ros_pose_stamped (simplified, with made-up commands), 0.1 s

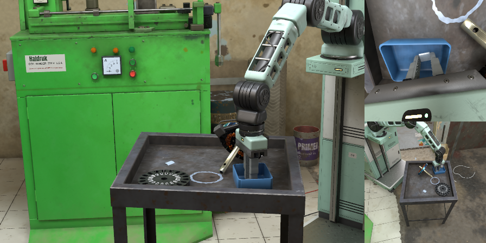R 860 -33 18, -1 0 -100, -54 -84 1, 25. Camera 2099 861 610, -71 -65 -27, -67 74 -2
pose: {position: {x: 0.8605, y: -0.0328, z: 0.0180}, orientation: {x: 0.960, y: -0.280, z: -0.002, w: 0.002}}
gripper: {position: 0.0247}

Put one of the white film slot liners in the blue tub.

pose: {position: {x: 0.8604, y: -0.0327, z: 0.0179}, orientation: {x: 0.960, y: -0.280, z: -0.002, w: 0.002}}
gripper: {position: 0.0397}
